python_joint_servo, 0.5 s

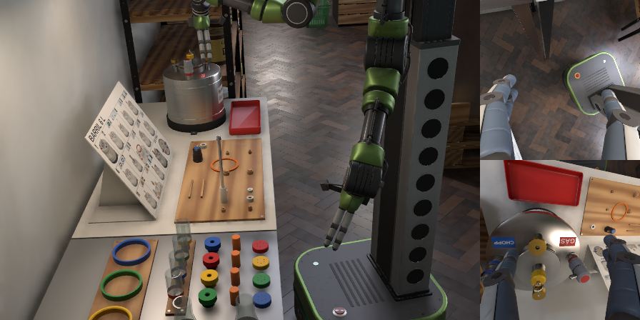R joints 27 9 99 -24 -93 -120, 470 -441 267, 2 21 -98, 3 98 21, 126, tips 0 -75 146, 12 74 147, -12 74 146. L joints 58 -5 64 15 -107 -8, 240 339 12, 21 -27 -94, -52 -84 12, 126, tips 0 75 145, 12 -74 147, -12 -74 147. Torso joints 817. Base. Camera 670 1498 868, -14 -87 -47, -98 19 -6
right.servo_j([0.477, 0.154, 1.721, -0.426, -1.630, -2.090])
right.gripper.move(0.126)
right.move_thumb(0.000, -0.075, 0.146)
right.move_index(0.012, 0.074, 0.147)
right.move_middle(-0.012, 0.074, 0.146)
left.servo_j([1.013, -0.082, 1.111, 0.262, -1.866, -0.138])
left.gripper.move(0.126)
left.move_thumb(0.000, 0.075, 0.145)
left.move_index(0.012, -0.074, 0.147)
left.move_middle(-0.012, -0.074, 0.147)
torso.move(0.817)
base.move(0.000, 0.000, 0.000)

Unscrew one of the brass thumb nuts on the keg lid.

right.servo_j([0.449, 0.173, 1.710, -0.438, -1.769, -1.889])
right.move_middle(-0.012, 0.074, 0.147)
